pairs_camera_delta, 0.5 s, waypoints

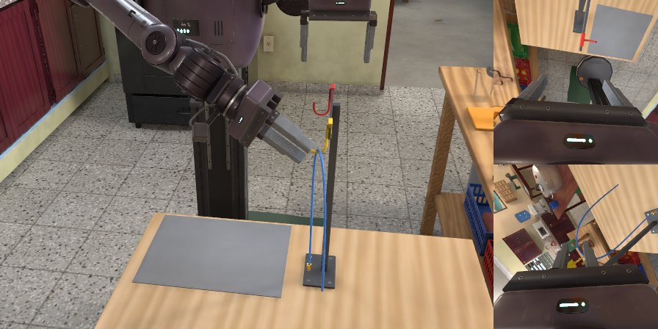R 89 -24 887, 80 60 -4, -30 46 84, 27. L 173 -213 1066, 1 86 51, -100 -4 9, 110. Camera 782, -1 -86 -51

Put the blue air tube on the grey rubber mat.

R: position x=+35 y=+27 z=+0 | L: position x=+1 y=+0 z=+0 rotation rx=-0.1 ry=+0.0 rz=+0.0
